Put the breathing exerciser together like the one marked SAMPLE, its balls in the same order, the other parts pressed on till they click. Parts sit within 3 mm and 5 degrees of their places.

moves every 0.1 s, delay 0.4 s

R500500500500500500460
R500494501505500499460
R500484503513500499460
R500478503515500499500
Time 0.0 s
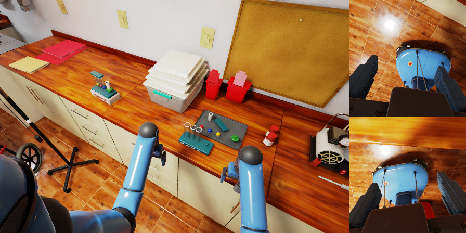C547 R564691325500600500596500472094e555655249 L472691353500600500596500472094e455655279

R500477502511500499500
R500483501506500499462
hold
R500499501
hold
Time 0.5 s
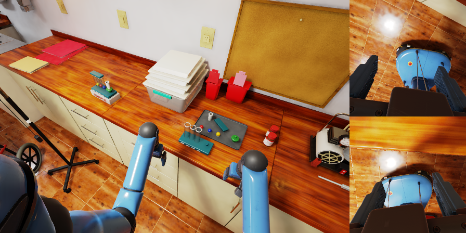C547 R564683327502598518596503472064e555657243 L472691353500600500596500472094e455655279

hold
R500500499 B502500505
B508499516
B516497531
B523496544
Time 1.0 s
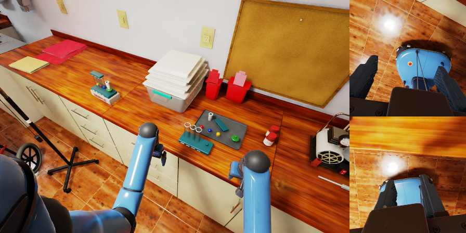C547 R564681327502598520596503472040e555657242 L472691353500600500596500472094e455655278

B528497554
B531497560
B531496560
B529496556
B524497548
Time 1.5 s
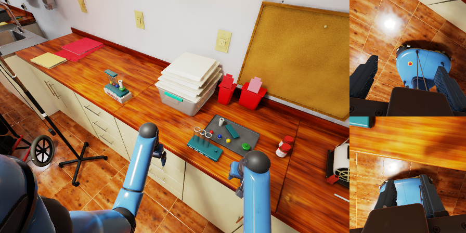C547 R564681327502598520596504472040e554657243 L472691353500600500596500472094e454655279

B518498537
B510499522
hold
hold
hold
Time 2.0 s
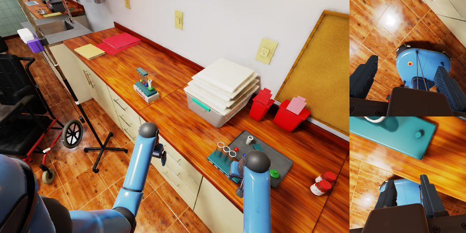C547 R564681326502598520596503472040e555657242 L472691353500600500596500472094e455655278

hold
hold
hold
R501489504505500499500
R504476507510500499500
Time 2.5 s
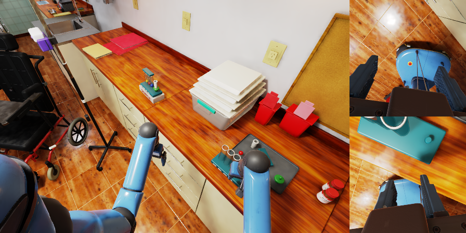C547 R564681327502598520596503472040e555657243 L472691353500600500596500472094e455655279

R513468514510500499500
R524465524508501498500
R532471533
R538483539499501499500
R540495541494502499500
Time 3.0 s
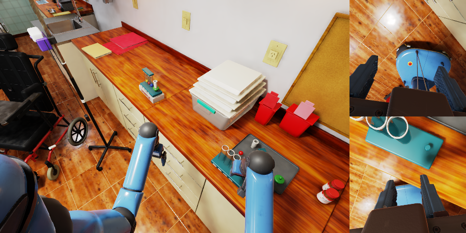C547 R567672330504595531596505473040e555656244 L473691353500600500596500472094e455655279

R539505539491502499500
R535517533488501501500
R529527526486501502500
R519537516486501503500
R510543507488500503500
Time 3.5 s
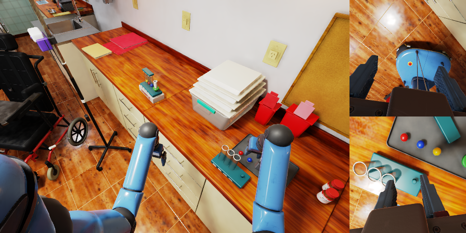C547 R587665350506596526595502470040e564647267 L472691353500600500596500472094e455655278

R503537501491500502500
R499525498494500501500
R498512498
R499503499
hold
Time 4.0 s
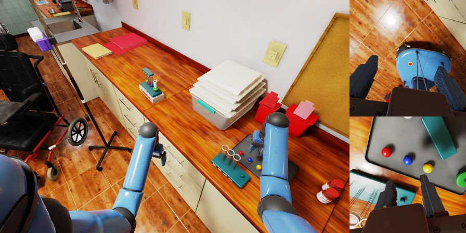C547 R597684359501600502595500469040e571636282 L472691353500600500596500472094e455655278

hold
R502513504
R504526508
R504532507
R503533505
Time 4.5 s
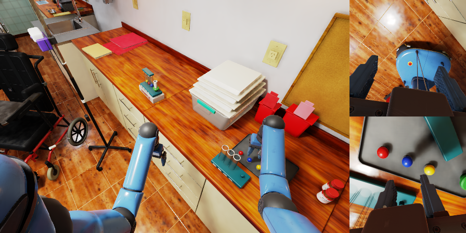C547 R596687358500600500595500469040e571636283 L472691353500600500596500472094e455655279

R501528502
R500519500
R500509500
hold
hold
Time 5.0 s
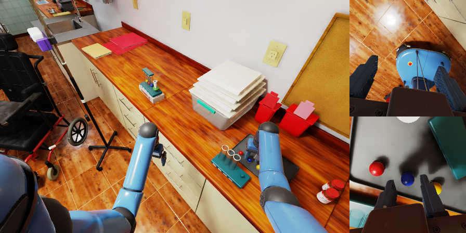C547 R598704361500600499595500469040e573632286 L472691353500600500596500472094e455655278

R499500500500500501479
hold
R500499500500500500500
hold
hold
R500500499
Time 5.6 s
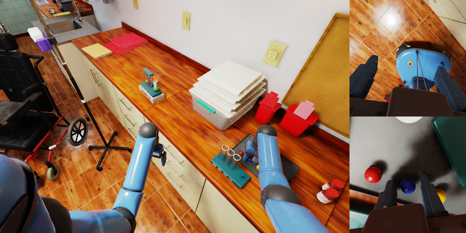C547 R598706361500600500595500469040e573631287 L472691353500600500596500472094e455655279

hold
hold
R500489500
R499478500501499500500
R498466500503498499500
R495458499505497499500
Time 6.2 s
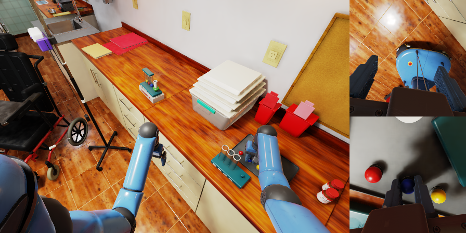C547 R598706361500600500595500469023e573631287 L472691353500600500596500472094e455655279

R488453496507495499500
R481452492509494499500
R472457488509493498500
R464465485509493498500
R459478483508494498500
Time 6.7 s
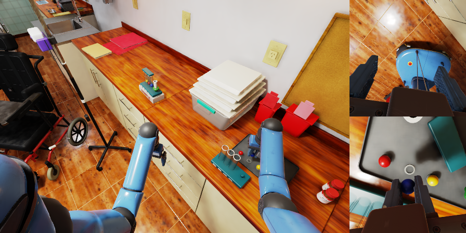C547 R595686361501600508597501474023e570638280 L472691353500600500596500472094e455655278

R459491482507495498500
R468502486505497499500
R481508492502498500500
R492506497
R498502499
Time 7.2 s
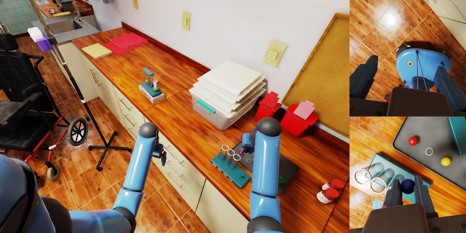C547 R576671353504597525599500485023e561648267 L472691353500600500596500472094e455655279

hold
R500500500
R500500500
R500505500
R500510499501500500517
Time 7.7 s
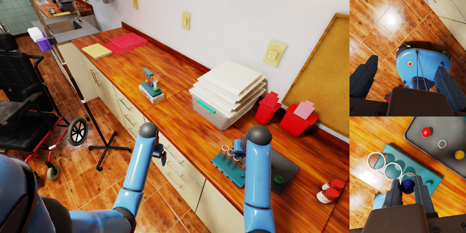C547 R571673350503596527599500487023e558650263 L472691353500600500596500472094e455655278

hold
R501502499
hold
R500500500
hold
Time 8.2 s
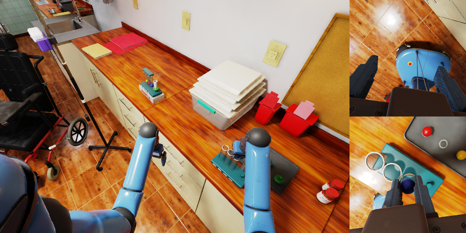C547 R571676350503596527599500487023e558651261 L472691353500600500596500472094e455655279

hold
hold
hold
hold
hold
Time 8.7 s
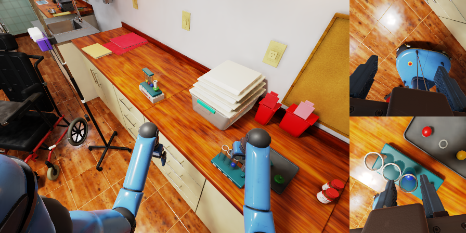C547 R571676350503596528599500487040e558651261 L472691353500600500596500472094e455655279

R502490503499500500500
R506481507499499500500
R517486519498497500500
R527498531497495500500
R530512536496494500500
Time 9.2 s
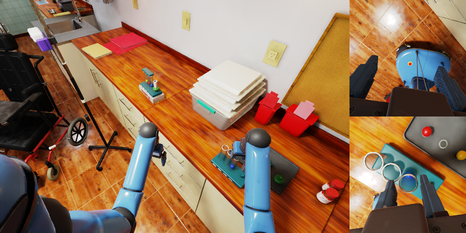C547 R571674351503596527599500487040e558650263 L472691353500600500596500472094e455655279

R529526534495494500500
R523536526496494500500
R515539517498495500500
R508533508499497500500
R503523502499498500500
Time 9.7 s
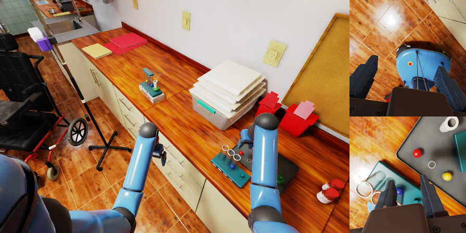C547 R585677366501598520600500496040e566640279 L472691353500600500596500472094e455655278

R500512500
hold
hold
hold
hold
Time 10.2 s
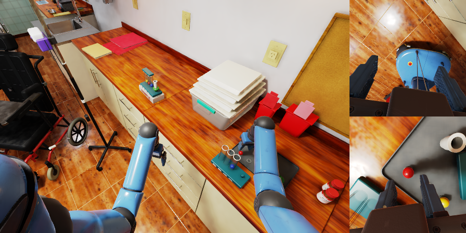C547 R589692371499599517600501502040e569635284 L472691353500600500596500472094e455655279

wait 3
R499510502
R500520504
R500524503
R500523501
R500519500
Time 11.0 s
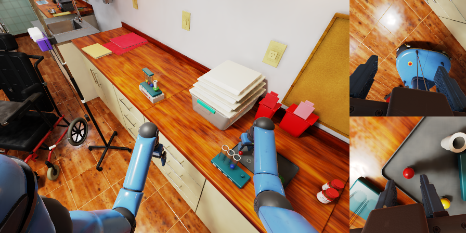C547 R589694372499599517600500502040e569635284 L472691353500600500596500472094e455655279

R500513500
R500506499
hold
hold
R500500500500500500480
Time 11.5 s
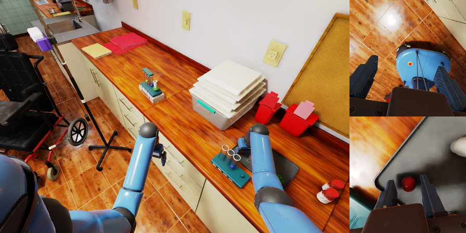C547 R589705372499599517600501502040e569633286 L472691353500600500596500472094e455655278

hold
hold
hold
hold
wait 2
R500500499500500500496
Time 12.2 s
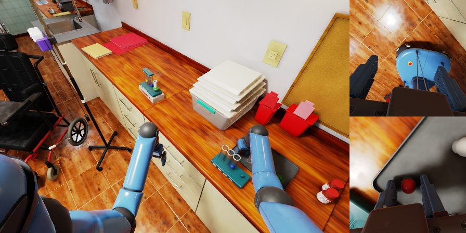C547 R589706372499599517600500502030e569633286 L472691353500600500596500472094e455655278

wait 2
R500490500
R499478500500499500500
R498467499500498499500
R495460497499497499500
R490453493499496500500
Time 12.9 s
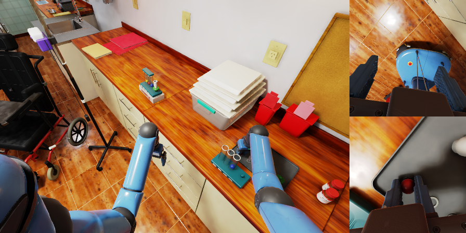C547 R589705372499599517600501502023e569633286 L472691353500600500596500472094e455655278

R484451489498495500500
R476456484498495500500
R469463479498495500500
R464478476499495500500
R463491476500496500500
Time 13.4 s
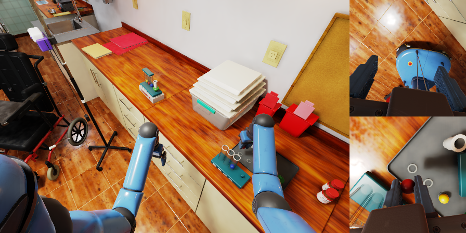C547 R585681369499599516600499508023e567637283 L472691353500600500596500472094e455655279

R472502482499497501500
R484507489498498501500
R493506495
hold
hold
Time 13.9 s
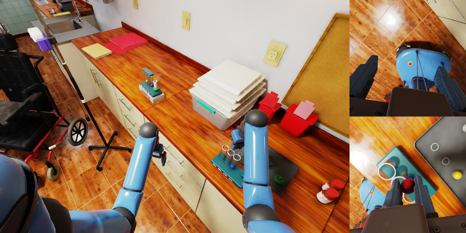C547 R567671358498599515599499516023e559643276 L473691353500600500596500472094e455655279

R500500500
R500501500
R500506500
R500511500500500500517
R500508500
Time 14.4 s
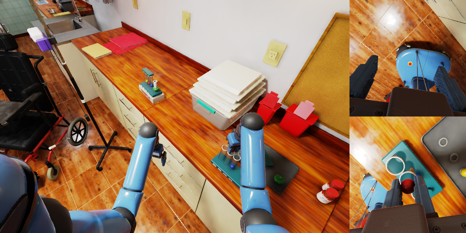C547 R565673356498599514599500517023e558644274 L472691353500600500596500472094e455655278

hold
hold
hold
hold
hold
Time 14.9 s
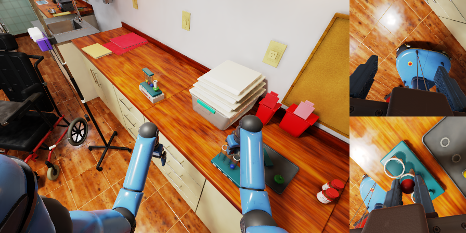C547 R565676357498599514599500517027e558644274 L472691353500600500596500472094e455655278

R500500500
hold
hold
hold
R503489500503502500500
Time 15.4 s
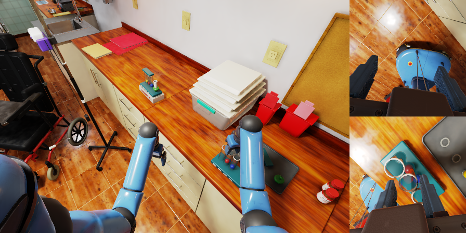C547 R565676357498599514599500517040e558644274 L472691353500600500596500472094e455655279

R509480500505506500500
R524483498503512501500
R540492495499518502500
R548503494496522502500
R548513494494525502500
R545520493492526503500
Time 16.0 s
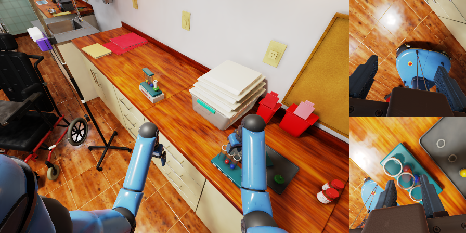C547 R569671357499598518600500510040e560645273 L473691353500600500596500472094e455655278

R542523493491526503500
R538529493492525502500
R533533494494522500500
R522530496497515499500
R511523498499508499500
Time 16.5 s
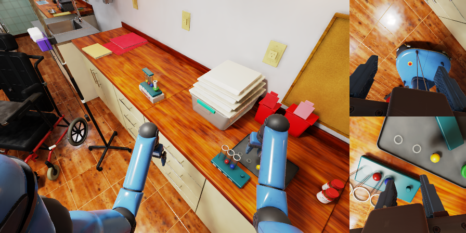C547 R594677353500600508594503465040e571641277 L472691353500600500596500472094e455655278

R503512499500504499500
R500503500
hold
hold
R500510499
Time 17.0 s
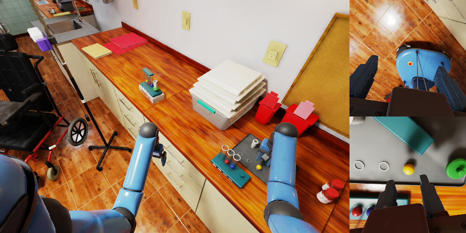C547 R607692351500600500579500438040e575638278 L472691353500600500596500472094e454655278

R500520499
R500524499
R500524500
R500520500
R500513500
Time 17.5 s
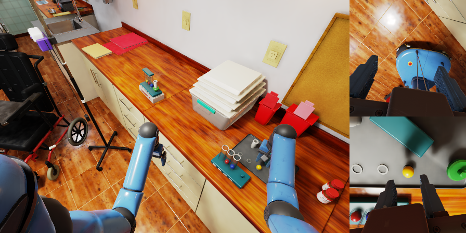C547 R607695351500600500578500438040e575639277 L472691353500600500596500472094e455655279

R500506500
hold
hold
R500499500500500500480
hold
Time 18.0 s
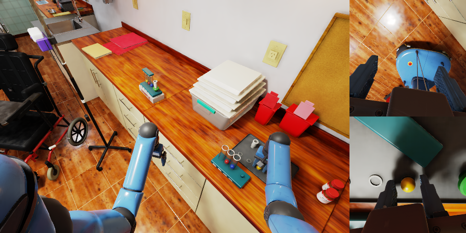C547 R607706351500600500578500438040e575638278 L472691353500600500596500472094e455655278

hold
hold
hold
hold
R500500500500500500496
hold
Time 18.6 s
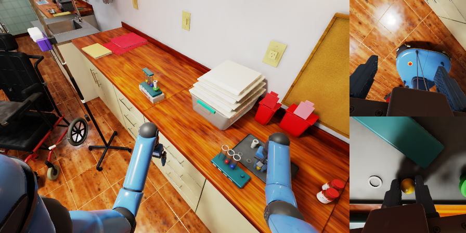C547 R607706351500600500578500438023e575638278 L472691353500600500596500472094e455655279

hold
R500489500
R498476500500499500500
R493465501500496500500
R486458503500494500500
R476455506501493500500
R466457509502491500500
R459463511504490499500
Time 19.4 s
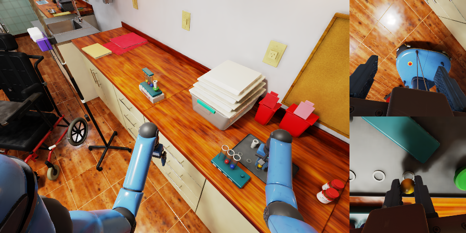C547 R605696351501600500580500440023e574639277 L472691353500600500596500472094e455655278

R455469513506489498500
R451476514506489498500
R448482515505490499500
R448491513502492500500
R453499511498493501500
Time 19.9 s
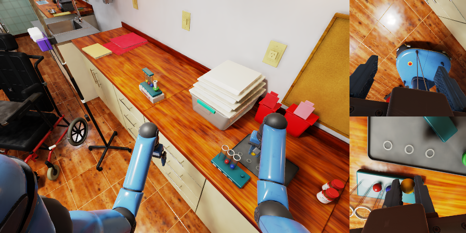C547 R587675356502600507589501455023e566640278 L472691353500600500596500472094e455655278

R468506507494495501500
R484510502493498501500
R494507500495499501500
hold
R500500499500500500500
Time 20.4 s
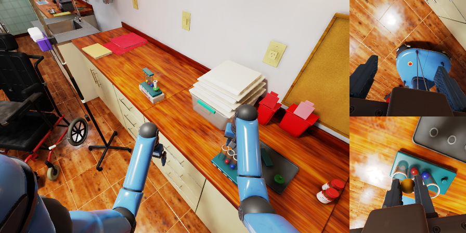C547 R562671363502600507595501468023e557638283 L473691353500600500596500472094e455655279

hold
R500501500
R500507500
R500512500500500500517
R500509499
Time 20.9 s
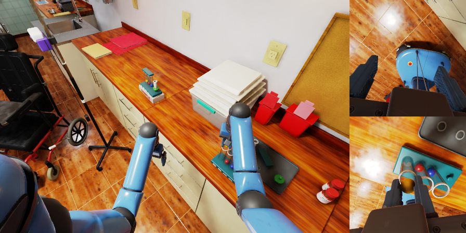C547 R560673363501600503595500469023e556637285 L472691353500600500596500472094e455655279

R500502499
hold
hold
hold
hold
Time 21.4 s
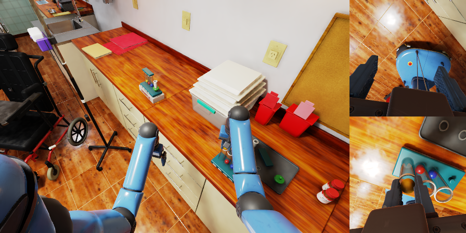C547 R560677363501600503595500469031e556637283 L472691353500600500596500472094e455655278

R500500500
hold
hold
hold
R505491498504500500500
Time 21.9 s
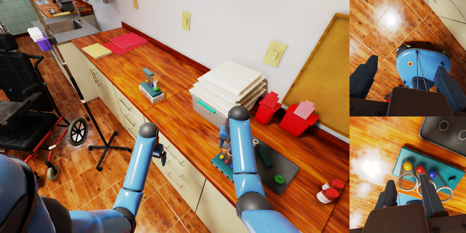C547 R560677363501600503595500469040e556637284 L472691353500600500596500472094e455655278

R513484496507501499500
R530487488507503499500
R546493480506505499500
R555499476504506499500
R557505475501507499500
R556509474499507499500
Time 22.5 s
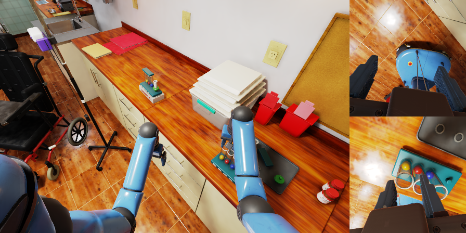C547 R564672361502599510595501468040e558641279 L473691353500600500596500472094e455655278

R555512474497507499500
R555515474495508500500
R554518474495508501500
R550522476496506502500
R544526478497505501500
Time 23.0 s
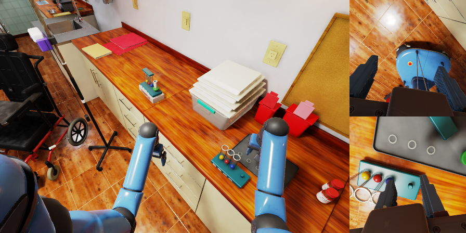C547 R594674348505599513590501457040e569646269 L472691353500600500596500472094e454655279

R530525485499504500500
R515521492
R505511497
R500503500
hold
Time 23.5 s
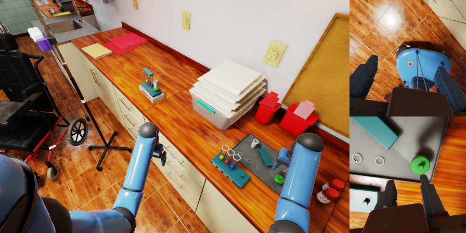C547 R622687335503600505584500446040e578645265 L472691353500600500596500472094e454655279

hold
R501510500
R502520501
R501520501
R500514501
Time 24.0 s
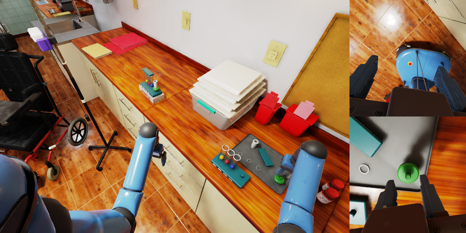C547 R624691334504600506584500445040e579645264 L473691353500600500596500472094e455655278

R499508500
hold
hold
R500500500500500500460
hold
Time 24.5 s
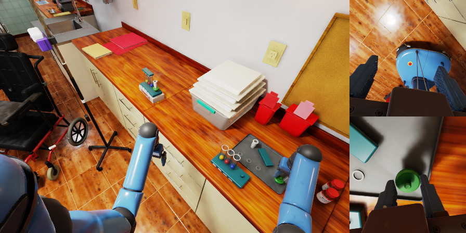C547 R624699334503600505584500445040e578646264 L472691353500600500596500472094e455655278

hold
hold
R500499499
hold
hold
hold
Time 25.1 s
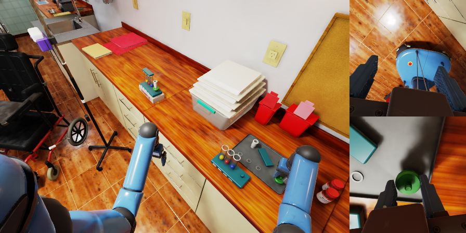C547 R624700334504600505584500445026e578646264 L472691353500600500596500472094e455655278

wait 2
R499490500
R495480501500498500500
R483477502500493500500
R469479503500488500500
R459483503500484500500
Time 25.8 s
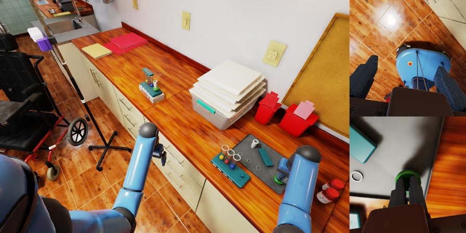C547 R624699334503600505584500445010e578646264 L472691353500600500596500472094e455655278

R454488504499481500500
R453492504500479500500
R452495504500479501500
R454498504500481501500
R457501504500484501500
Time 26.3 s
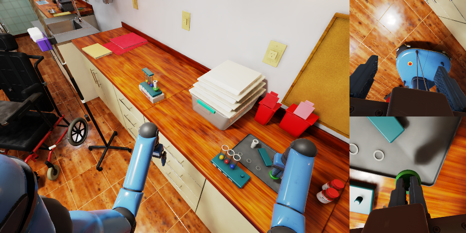C547 R610688335503600506593500464010e571648263 L472691353500600500596500472094e455655279

R467504503500489500500
R480507501500494500500
R491505500
hold
hold
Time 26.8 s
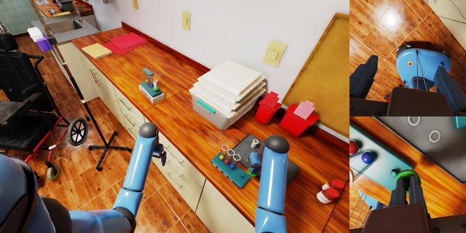C547 R585687338500600507600500498010e562651260 L472691353500600500596500472094e455655279

hold
hold
R499502501
R499505501
R500507501499500500500
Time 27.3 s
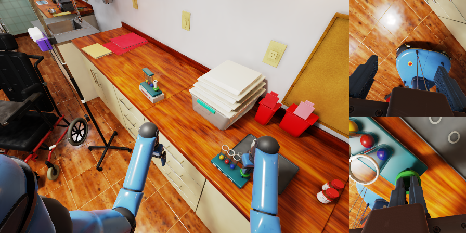C547 R581689338500600507600500501010e561651259 L472691353500600500596500472094e455655279

R500509500
R500509500
R500509499
R500509499
R500509500
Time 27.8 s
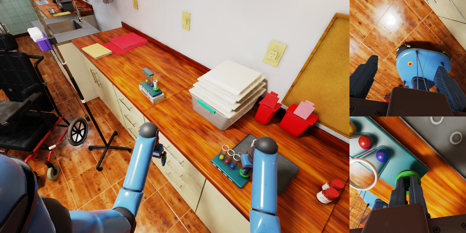C547 R581692338500600506600500501010e561651260 L472691353500600500596500472094e455655278

R500509500
R500512500
R500513500
hold
R499507500
